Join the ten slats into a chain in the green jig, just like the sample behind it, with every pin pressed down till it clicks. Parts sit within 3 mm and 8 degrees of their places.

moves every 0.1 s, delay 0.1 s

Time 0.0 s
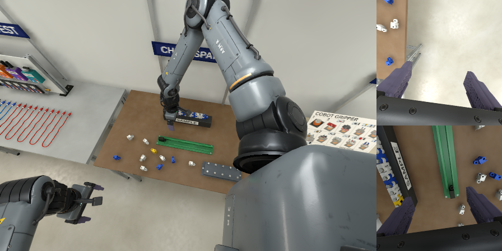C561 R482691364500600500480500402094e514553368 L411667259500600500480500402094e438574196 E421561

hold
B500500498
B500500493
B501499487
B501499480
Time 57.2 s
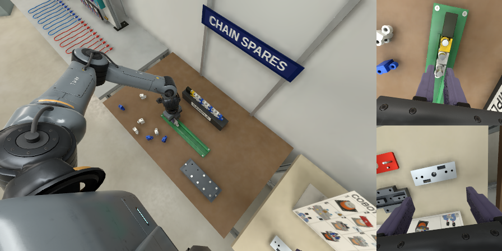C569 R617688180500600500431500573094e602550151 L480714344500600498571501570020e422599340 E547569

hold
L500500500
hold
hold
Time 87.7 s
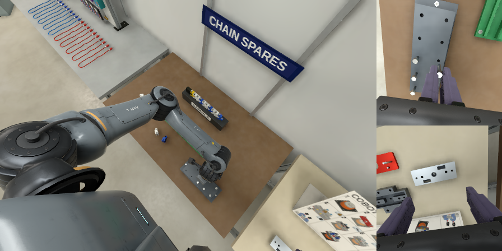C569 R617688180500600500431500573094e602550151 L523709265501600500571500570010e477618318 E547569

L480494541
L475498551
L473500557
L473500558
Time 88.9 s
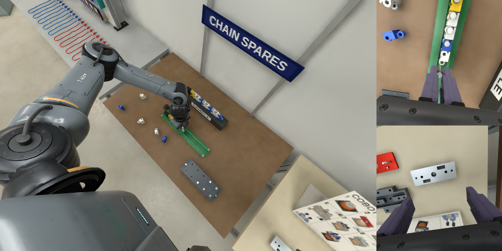C569 R617688180500600500431500573094e602550151 L490707332500600500571500570010e431596342 E547569

L497501507
hold
hold
hold
L500504500499500500500
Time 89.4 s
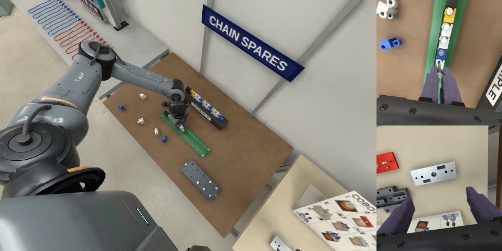C569 R617688180500600500431500573094e602550151 L489708335500600500571500570010e429595342 E547569

L500507500498500500500
L500509500
L500509500
L499510499
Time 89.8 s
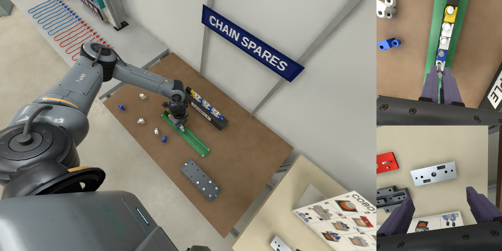C569 R617688180500600500431500573094e602550151 L489710335500600499571501570010e430596342 E547569

L499510499
L500508500
L500506500500500500510e505500500
hold
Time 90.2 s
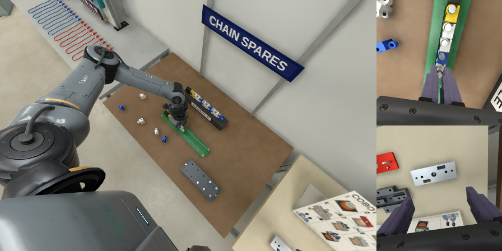C569 R617688180500600500431500573094e602550151 L489714335500600498571501570010e431598341 E547569

L500502500
hold
hold
hold
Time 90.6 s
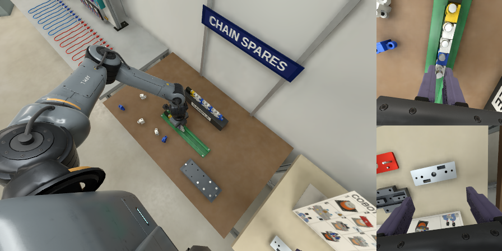C569 R617688180500600500431500573094e602550151 L489715335500600498571501570021e432598341 E547569

hold
hold
L500494500501500500500
L500490500501500500479
L500492500
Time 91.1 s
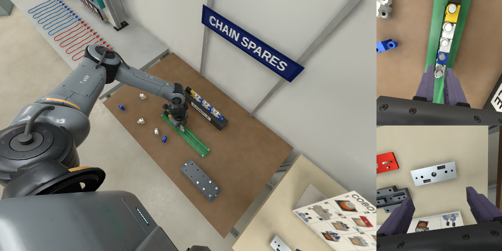C569 R617688180500600500431500573094e602550151 L489714335500600499571500570020e431598341 E547569

hold
hold
hold
hold
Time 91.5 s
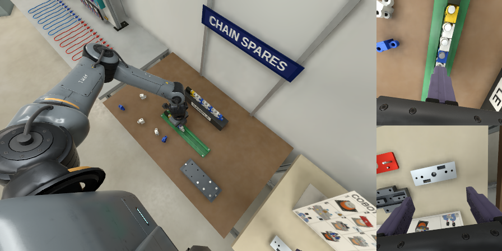C569 R617688180500600500431500573094e602550151 L489712335500600499571500570000e431597342 E547569

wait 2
L500505500
L500511500
L499513499
L499513499
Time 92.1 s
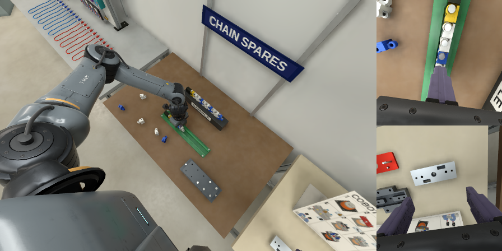C569 R617688180500600500431500573094e602550151 L489714335500600499571500570000e431598341 E547569

L499514499
L499512499
L499508499
hold
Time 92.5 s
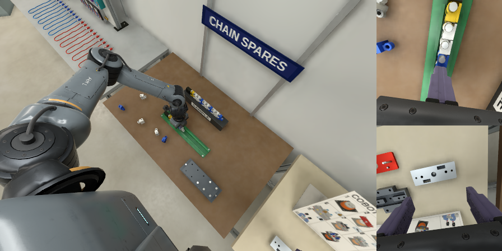C569 R617688180500600500431500573094e602550151 L489718335500600499571500570000e433600340 E547569

L499507499
hold
L499506499
L499502499
L499497499501500500538
L499494500
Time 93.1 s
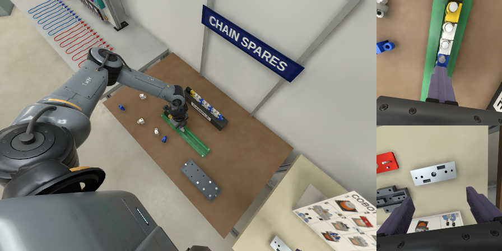C569 R617688180500600500431500573094e602550151 L489718335500600499571501570000e432600341 E547569

L498493503500499500500
L490496511500496500500
L480499519500492500500
L468500528500488500500
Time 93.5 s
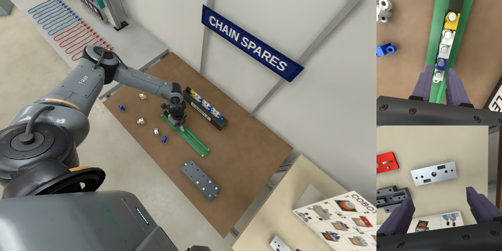C569 R617688180500600500431500573094e602550151 L485715338500600500568500573034e430598341 E547569

L461500535500486500500
L456500539500485500500e473488499
L456500540500484500500
L455500541500483500500
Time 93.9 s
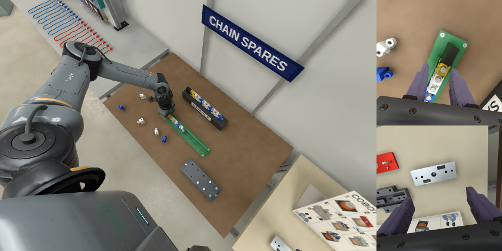C569 R617688180500600500431500573094e602550151 L468715353500600500551500586038e418594341 E547569

L455500541500483500500
L455500540500483500500
L456500540500483500500
L456501541500484500500
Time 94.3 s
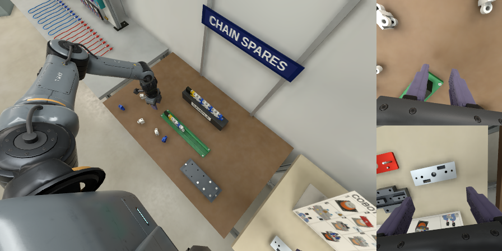C569 R617688180500600500431500573094e602550151 L448715371500600499526501596038e410591339 E547569

L456502540501484500500
L460504536501485500500e507505501
L465506531500487501500e514510501
L478505523500491500500
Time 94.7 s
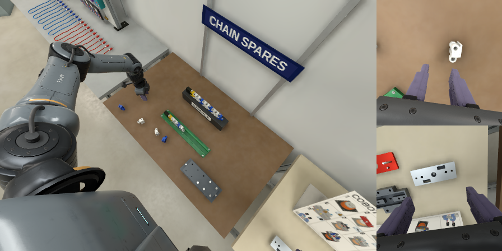C569 R617688180500600500431500573094e602550151 L430717387500600500503500600038e410593338 E547569

L486504511500495500500
L493502505
hold
hold
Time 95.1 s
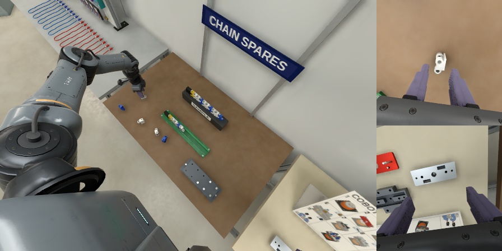C569 R617688180500600500431500573094e602550151 L424718392500600499496501600038e414597338 E547569

hold
L499500500501499500500
L498501500500498500500
L497504500500498501500
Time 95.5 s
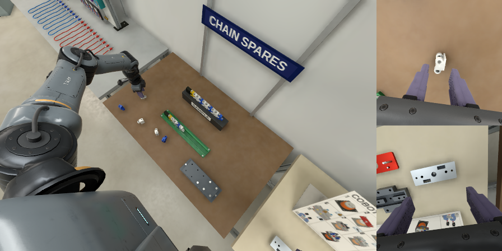C569 R617688180500600500431500573094e602550151 L424718392500600500496500600038e413597338 E547569

L498505500500498500500
L497507499
L498509500500499500500
L500510500
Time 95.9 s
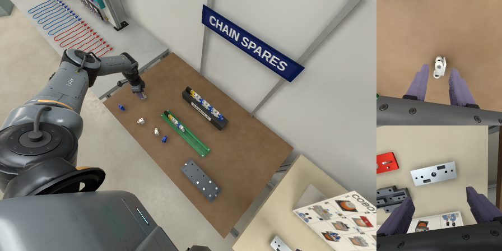C569 R617688180500600500431500573094e602550151 L423721392500600500493500600038e414599338 E547569

L501509500
L499507500
L499505500
hold
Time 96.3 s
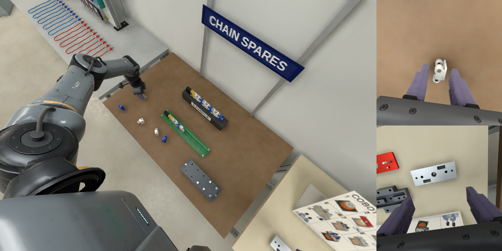C569 R617688180500600500431500573094e602550151 L423724392500600500493500600038e418602337 E547569

hold
L501500500501500500462
hold
hold
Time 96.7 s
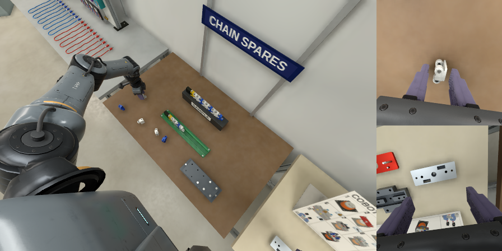C569 R617688180500600500431500573094e602550151 L423725392500600500493500600038e418603337 E547569

hold
hold
hold
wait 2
L500496500
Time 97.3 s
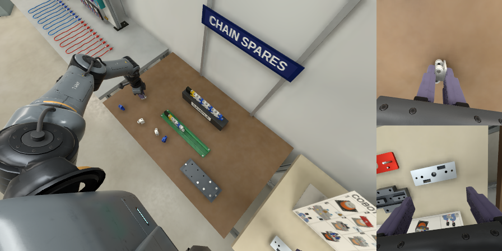C569 R617688180500600500431500573094e602550151 L423725392500600500493500600018e417603337 E547569

L503492498499501500500
L511486491499504500500
L521481481500507500500
L531478471500510500500
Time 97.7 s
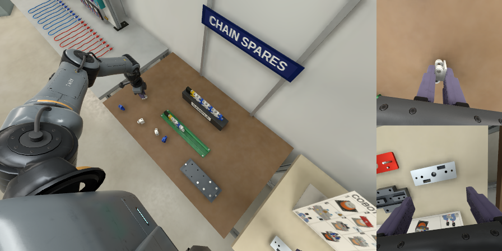C569 R617688180500600500431500573094e602550151 L427720389500600500497500600018e414599338 E547569

L540478464500513500500
L546480460499514500500
L547483458499515500500e498489502
L547490458499515500500e507495504
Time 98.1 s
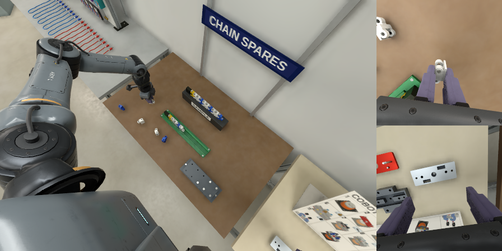C569 R617688180500600500431500573094e602550151 L444711374499600500516500599018e405589338 E547569

L547496459499515500500e515503505
L547499458499515500500e519507505
L547500459500515500500e523509505
L546501459500515500500e527511505
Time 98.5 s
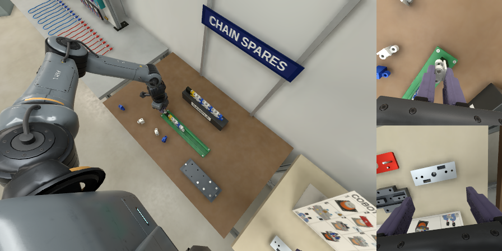C569 R617688180500600500431500573094e602550151 L465709355499600500539500592018e411589340 E547569

L546501458499515500500e530512504
L546500458499515500500e534512503
L546500460500515500500e538511502
L542501463500514500500
